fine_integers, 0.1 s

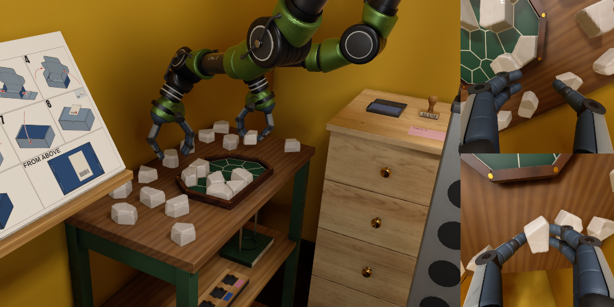R 500 -216 55, 16 3 -99, 97 19 16, 31, tips 0 -24 145, 12 25 147, -12 24 147. L 594 70 80, -13 0 -99, 61 79 -8, 49, tips 0 33 145, 12 -32 147, -12 -33 147. Base. Camera -119 1072 641, 43 -80 -42, -87 -49 4
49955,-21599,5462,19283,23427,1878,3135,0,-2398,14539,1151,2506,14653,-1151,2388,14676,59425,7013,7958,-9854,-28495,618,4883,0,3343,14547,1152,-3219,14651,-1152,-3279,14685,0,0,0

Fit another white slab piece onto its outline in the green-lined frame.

52167,-21157,8583,20531,21843,2331,1640,0,-1407,14263,1152,1684,14465,-1151,1644,14501,59431,7015,7942,-9854,-28493,623,4903,0,3296,14554,1151,-3256,14656,-1151,-3349,14692,16,-5,-1
